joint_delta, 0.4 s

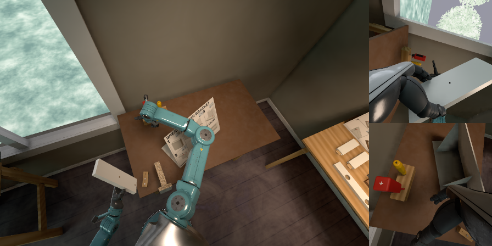R joints 77 84 -59 97 -97 93 -13, 473 -525 1017, 66 19 -73, -63 -39 -67, 96, tips 15 -11 124, 21 103 125, 4 104 125. L joints 49 10 -86 96 -127 -22 -45, 351 -195 1044, -21 -61 76, -57 71 41, 69, tips 15 -6 124, 21 -90 125, 4 -91 125. Torso joints 285. Base. Camera 103 -211 1910, 17 -43 -89, -87 -49 7

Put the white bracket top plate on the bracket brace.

R489539517522666476579499t500501500i500500500m500500500 L500500501500500500499485t503454489i499533496m500518498 B500500500
